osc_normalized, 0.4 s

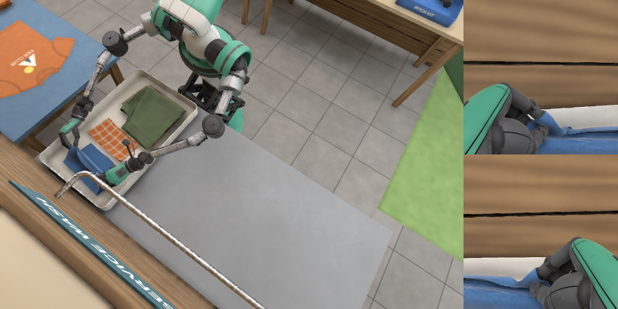R 794 -128 76, 45 64 -63, 88 -19 43, 0, tips 18 46 122, 22 55 126, 4 48 123, -12 47 122, -27 49 110. L 795 77 82, 47 -63 -62, -87 -23 -43, 0, tips 16 -52 120, 23 -59 127, 3 -50 123, -13 -48 122, -28 -50 110. Base. Camera 749 725 1234, -34 -23 -91, -66 75 6

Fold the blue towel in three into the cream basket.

[-0.034, 0.009, -0.039, -0.055, 0.027, 0.062, 1.00, 0.000, 0.000, 0.000, 0.000, 0.000, 0.000, 0.000, 0.000, 0.000, 0.000, 0.000, 0.000, 0.000, 0.000, 0.000, -0.035, -0.009, -0.041, 0.051, 0.030, -0.062, 1.00, 0.000, 0.000, 0.000, 0.000, 0.000, 0.000, 0.000, 0.000, 0.000, 0.000, 0.000, 0.000, 0.000, 0.000, 0.000, 0.000, 0.000, 0.000]
